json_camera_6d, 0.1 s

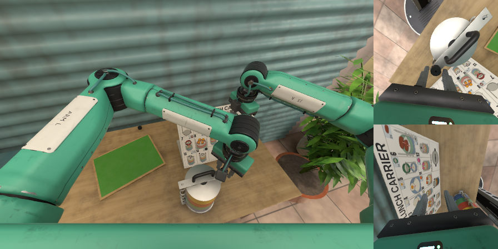R 214 -17 600, 0 67 74, 38 69 -62, 43. L 133 159 488, 0 66 75, -71 -53 46, 35. Base. Head 0 48. Camera 718, 0 -67 -74
{"right": {"position": [0.214, -0.017, 0.600], "rotation": [0.925, -0.283, 0.253, 0.380, 0.688, -0.618], "gripper": 0.043}, "left": {"position": [0.133, 0.159, 0.488], "rotation": [-0.702, 0.534, -0.470, -0.712, -0.526, 0.465], "gripper": 0.035}, "base": [0.000, 0.000, 0.000], "head": [0.000, 0.836]}

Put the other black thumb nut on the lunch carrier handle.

{"right": {"position": [0.214, -0.017, 0.600], "rotation": [0.925, -0.284, 0.252, 0.380, 0.688, -0.619], "gripper": 0.043}, "left": {"position": [0.133, 0.155, 0.482], "rotation": [-0.703, 0.534, -0.470, -0.711, -0.527, 0.466], "gripper": 0.035}, "base": [0.000, 0.000, 0.000], "head": [-0.001, 0.836]}
